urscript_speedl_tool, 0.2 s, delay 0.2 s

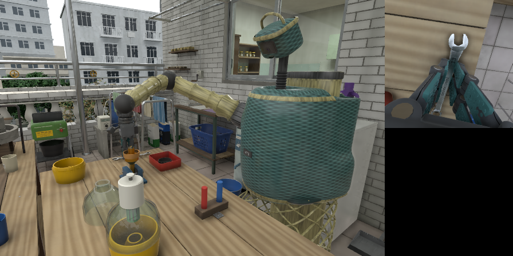R -294 371 959, 1 100 -1, -44 1 90, 14. Camera 390, 0 25 97, 100 0 0

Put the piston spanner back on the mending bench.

speedl(in_tool([0.001, 0.001, -0.011, -0.04, -0.01, 0.00]), a=5)
rq_move(191)
